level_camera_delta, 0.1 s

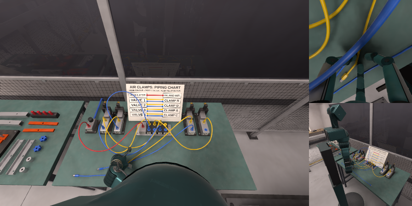R -184 848 180, 10 99 10, 39 5 -92, 26, tips 0 -21 153, 18 11 153, -18 11 152. Base. Head 13 51. Camera 868, 0 78 63, 100 0 0

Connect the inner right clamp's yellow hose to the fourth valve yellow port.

R500491500500500500501t500500500i501500500m499500500 E500500
